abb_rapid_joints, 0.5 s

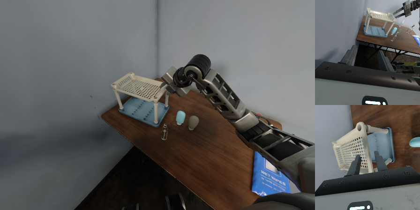R joints 43 30 -32 116 -141 91 90, 519 -132 216, 62 26 -74, -47 -63 -61, 38. L joints 44 120 -75 103 7 60 68, 324 447 262, 62 -69 -38, -74 -67 0, 60. Torso joints 377. Base. Head -11 43. Camera 121 -16 505, 71 -14 -69, -19 -98 0
T_ROB_R: MoveAbsJ [42.8,30.4,-32.0,116.3,-140.9,90.8,90.3], vmax, fine, tool0;
T_ROB_R: g_MoveTo 38.1;
T_ROB_L: MoveAbsJ [43.8,120.0,-75.4,102.8,7.4,59.6,67.7], vmax, fine, tool0;
T_ROB_L: g_MoveTo 59.8;
Set_torso [377.4];
Set_base [0.0,0.0,0.0];
Set_head [-10.9,43.5];

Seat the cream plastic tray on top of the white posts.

T_ROB_R: MoveAbsJ [53.9,27.5,-36.8,111.6,-136.5,96.5,80.2], vmax, fine, tool0;
T_ROB_R: g_MoveTo 16.1;
Set_head [-10.8,43.5];
